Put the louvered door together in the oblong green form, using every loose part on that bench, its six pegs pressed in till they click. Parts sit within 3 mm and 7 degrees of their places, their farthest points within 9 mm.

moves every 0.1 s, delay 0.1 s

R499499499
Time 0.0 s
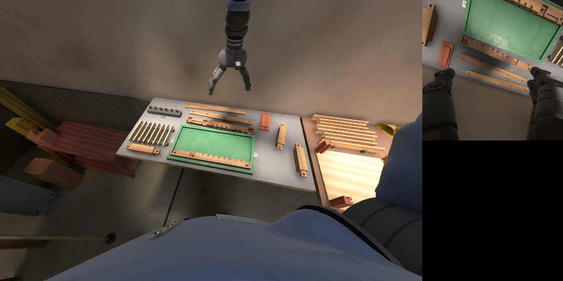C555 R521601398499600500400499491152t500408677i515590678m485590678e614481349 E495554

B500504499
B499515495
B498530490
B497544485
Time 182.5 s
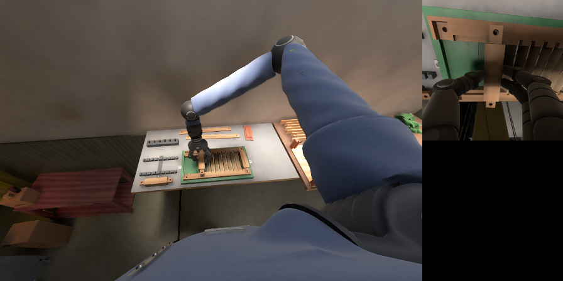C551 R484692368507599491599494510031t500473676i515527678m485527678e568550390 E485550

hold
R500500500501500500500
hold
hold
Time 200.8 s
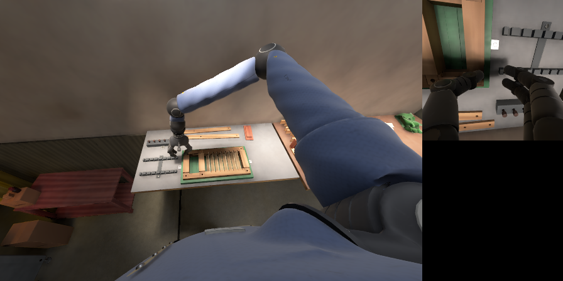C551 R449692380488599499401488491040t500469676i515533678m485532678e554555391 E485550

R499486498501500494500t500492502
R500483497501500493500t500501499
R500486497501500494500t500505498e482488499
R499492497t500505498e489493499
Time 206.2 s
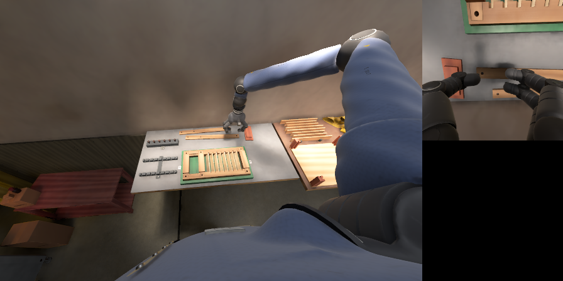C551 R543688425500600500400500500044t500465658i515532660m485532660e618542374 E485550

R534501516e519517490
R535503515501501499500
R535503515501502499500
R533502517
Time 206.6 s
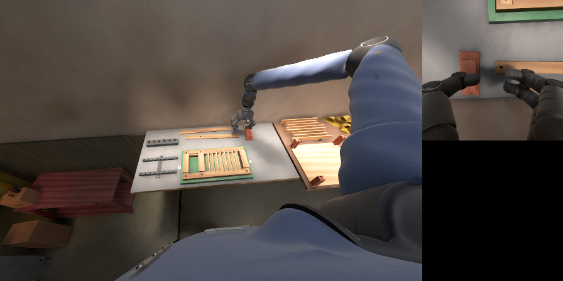C551 R558689432500600501400500501044t500465658i515532660m485532660e626546369 E485550

R531504515500501500500
R527508512e504507498
R521514509e499508501
R513516505501501499500
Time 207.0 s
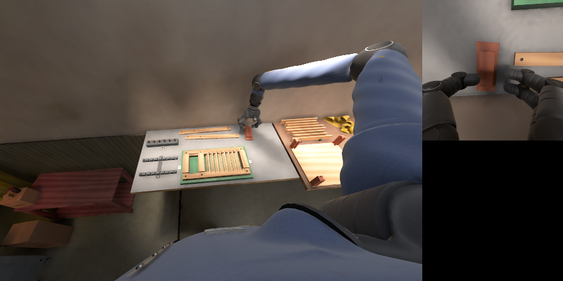C551 R571692439500600500400500502044t500465658i515532660m485532660e630548367 E485550

R505514502
R501508500
hold
hold
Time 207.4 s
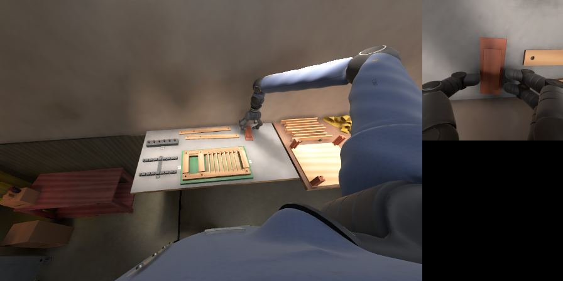C551 R573698440500600501400500503044t500465658i515532660m485532660e629551367 E485550

hold
hold
hold
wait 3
R500505499
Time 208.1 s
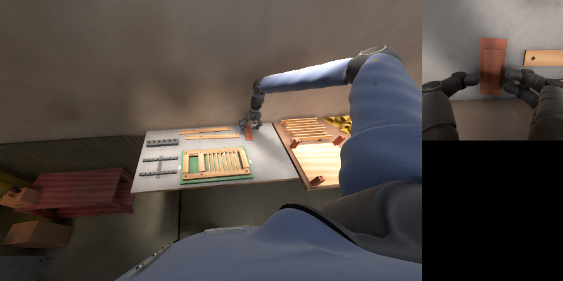C551 R573698440501600501400500503044t500465658i515532660m485532660e629551367 E485550

R501512499
R501514498
R500511499
R499509498
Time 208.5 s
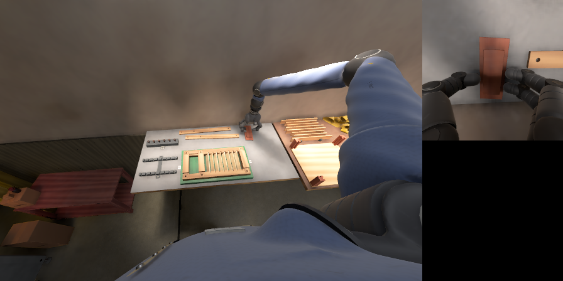C551 R574703440501600501400501503044t500465658i515532660m485532660e628553368 E485550

R499507498
hold
R499500499
hold
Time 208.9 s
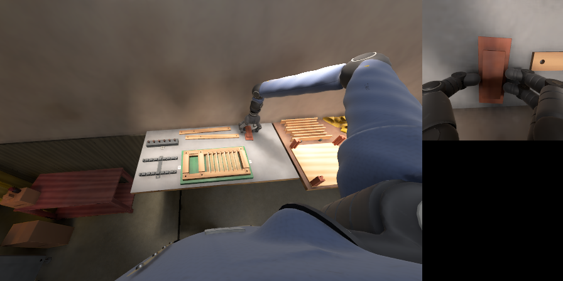C551 R574706440501600501400501503044t500465658i515532660m485532660e628556368 E485550

hold
Rt500506500i500496500m500496500
Rt500512500i500488500m500488500
Rt500503499i500498499m500498499
Rt500498500i500498500m500499500
Rt500502498i500497498m500497498
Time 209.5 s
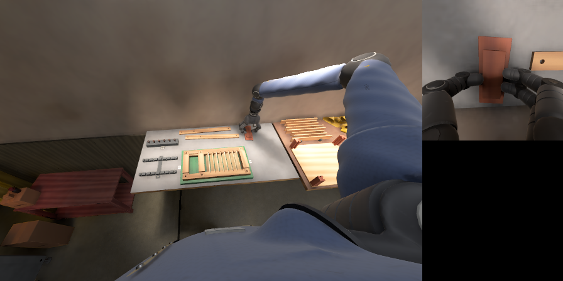C551 R574706440501600501400500503034t500471659i515527660m485527661e628556368 E485550

Rt500506498i500494498m500494498
Rt500509496i500492497m500492497
hold
Rt500510496i500491497m500491497
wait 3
R499497498
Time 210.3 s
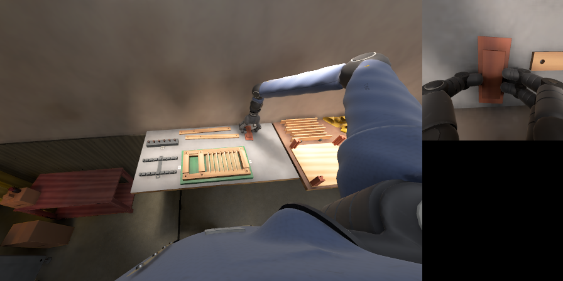C551 R574706440501600501400501503033t500471659i515527660m485527660e628556368 E485550

R499493498
R500489499
R500485499e500495501
R498482498e500493501
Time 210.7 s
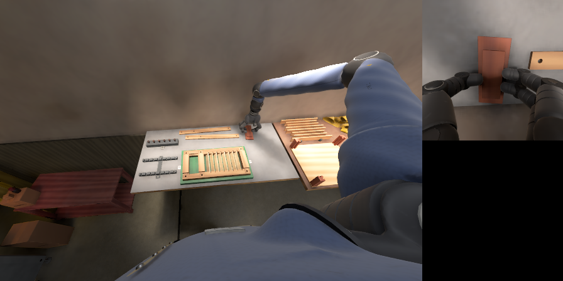C551 R574704440501600501400501503033t500471659i515526660m485526660e628555368 E485550

R493475495e501488500
R487471489
R474475480499499500500
R462485471499498499500
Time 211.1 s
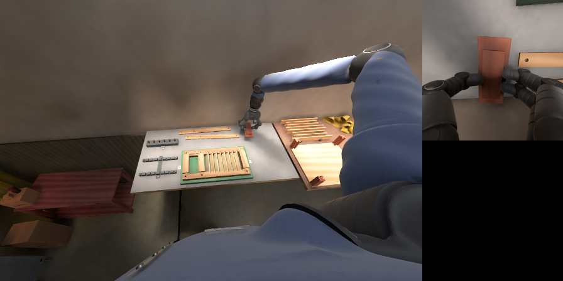C551 R570694437500600501400500503033t500470659i515526660m485526660e630549367 E485550

R453492466e486498509
R452495465500498499500e482499510
R453496465500498499500e480501512
R454497464499499499500e479503512
